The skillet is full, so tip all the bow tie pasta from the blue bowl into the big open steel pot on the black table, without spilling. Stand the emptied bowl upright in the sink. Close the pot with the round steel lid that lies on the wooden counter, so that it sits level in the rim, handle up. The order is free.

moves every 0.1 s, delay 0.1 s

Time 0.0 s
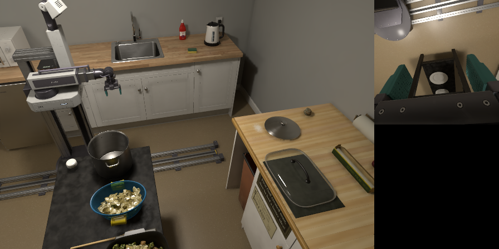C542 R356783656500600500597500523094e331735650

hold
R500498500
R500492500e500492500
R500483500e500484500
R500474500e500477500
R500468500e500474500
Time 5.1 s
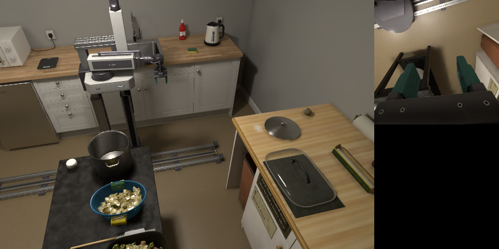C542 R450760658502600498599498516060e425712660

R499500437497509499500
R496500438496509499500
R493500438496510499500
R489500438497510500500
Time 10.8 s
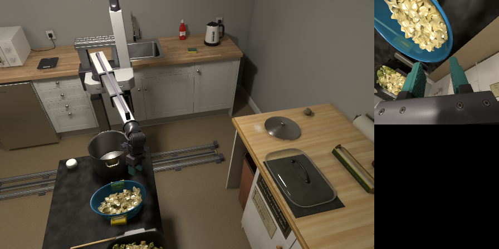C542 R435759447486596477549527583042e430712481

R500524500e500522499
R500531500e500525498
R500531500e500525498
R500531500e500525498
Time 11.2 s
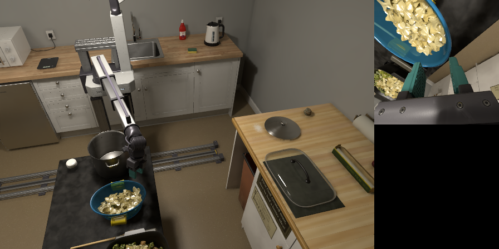C542 R435766447486596477549527583042e430719481

R500531500e500525499
R500531500e500525499
R500528500e501525500
R500521500e502522502
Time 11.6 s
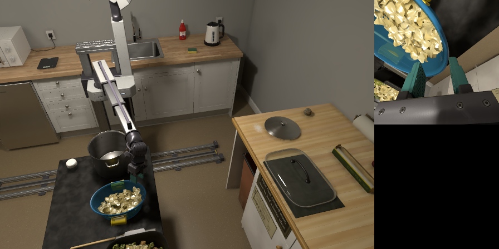C542 R435777447487597477549526583042e430730481

hold
hold
hold
R498500499
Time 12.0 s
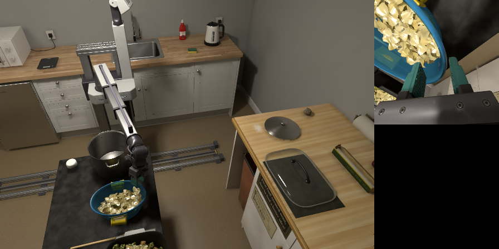C542 R435782447486596477549527583042e430735481

R497500498500499501500
R497500498
hold
hold
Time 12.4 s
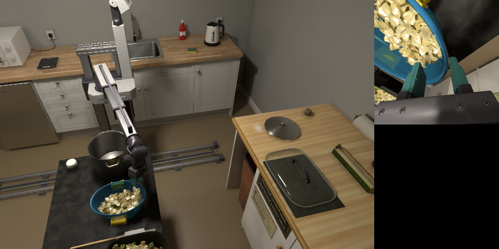C542 R434782447486596476548528583042e430735481

hold
R500502500
R500508500e499508500
R500517500e499516500
R500526499e499523499
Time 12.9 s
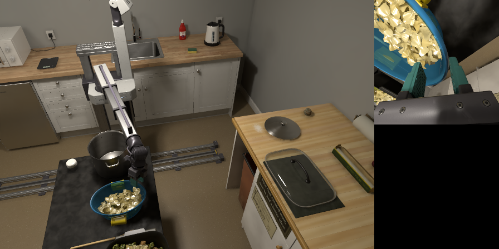C542 R434784447486596476548528583042e430736481

R500531500e498526498
R500531500e498525499
R500529500e499525500
R500523500e500524502
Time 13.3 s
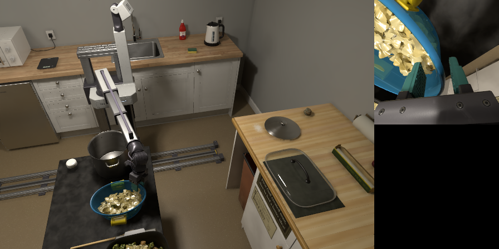C542 R434794447486596477548527583042e430746480

R500514500
hold
hold
hold
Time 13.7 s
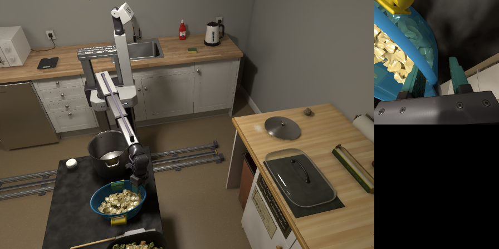C542 R434799447486596476548528583042e430752481

hold
hold
hold
hold
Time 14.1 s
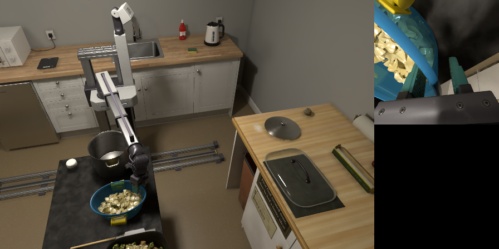C542 R434798447486596476548528583042e430752481

hold
hold
R500500500500500500460
R500500500500500500460
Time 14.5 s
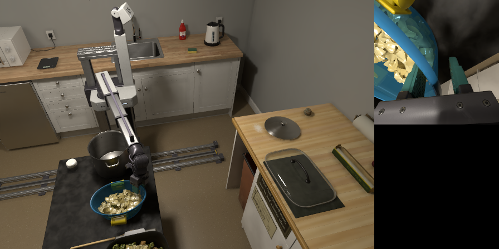C542 R434798447486596476548528583042e430752481

R500500500500500500460
hold
hold
R500500500500500500466
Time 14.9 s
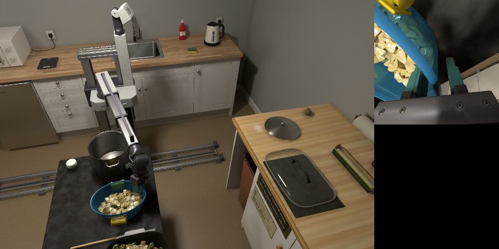C542 R434798447486596476548528583029e430752481

hold
hold
hold
hold
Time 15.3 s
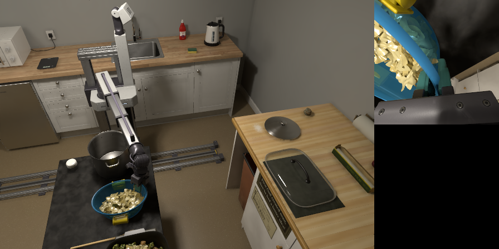C542 R434798447485596475548529583009e430752481

hold
hold
hold
hold
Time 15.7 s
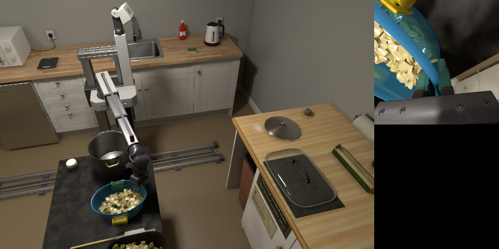C542 R434798447485596475548529583009e430752481

hold
R500500500
R500498500
R500494500e499493499
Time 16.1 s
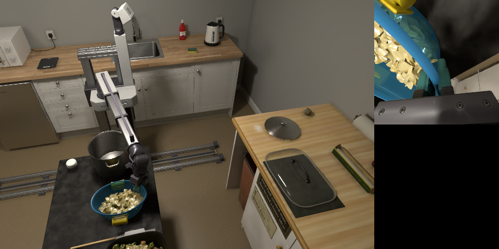C542 R434798447485596475548529583009e430752481

R500488500e499488499
R500483500e500483499
R500477500499500501500e501479502
R500470501e504476505
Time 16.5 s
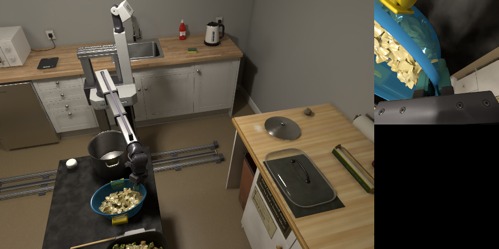C542 R434794446487597478549525583009e429748480

R500466501497500503500e504475506
R500464501e504475506
R500466501e503475503
R499466500e501475502
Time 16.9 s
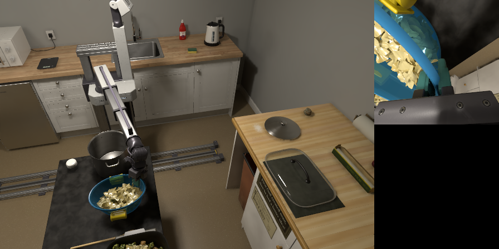C542 R434784447486596475548528583009e430738481

R499467500e501475501
R499466500e501475501
R500466501499500502500e502475502
R500466500e502475502
